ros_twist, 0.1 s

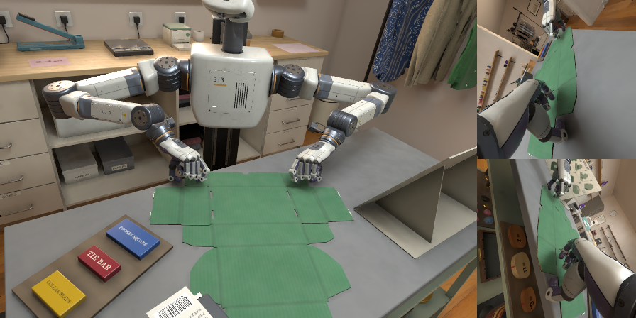R 458 -140 4, 39 7 -92, 33 92 21, 28, tips 16 18 106, 16 77 107, 6 44 75, -10 40 67, -22 39 60. L 455 208 4, 39 -6 -92, -35 91 -21, 28, tips 16 -17 107, 16 -76 108, 6 -44 74, -10 -40 66, -22 -39 59. Base. Camera 1174 -130 562, -83 15 -54, 11 99 10

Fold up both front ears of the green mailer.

right_twist: {linear: {x: -0.001, y: 0.010, z: -0.009}, angular: {x: 0.02, y: -0.03, z: 0.04}}
right_gripper: {position: 0.028}
right_thumb: {thumb_x: 0.000, thumb_y: 0.000, thumb_z: 0.000}
right_index: {index_x: 0.000, index_y: 0.000, index_z: 0.000}
right_middle: {middle_x: 0.000, middle_y: 0.000, middle_z: 0.000}
right_ring: {ring_x: 0.000, ring_y: 0.000, ring_z: 0.000}
right_little: {little_x: 0.000, little_y: 0.000, little_z: 0.000}
left_twist: {linear: {x: -0.004, y: -0.008, z: -0.006}, angular: {x: 0.00, y: 0.00, z: 0.00}}
left_gripper: {position: 0.028}
left_thumb: {thumb_x: 0.000, thumb_y: 0.000, thumb_z: 0.000}
left_index: {index_x: 0.000, index_y: 0.000, index_z: 0.000}
left_middle: {middle_x: 0.000, middle_y: 0.000, middle_z: 0.000}
left_ring: {ring_x: 0.000, ring_y: 0.000, ring_z: 0.000}
left_little: {little_x: 0.000, little_y: 0.000, little_z: 0.000}
cmd_vel: {linear: {x: 0.000, y: 0.000}, angular: {z: 0.00}}
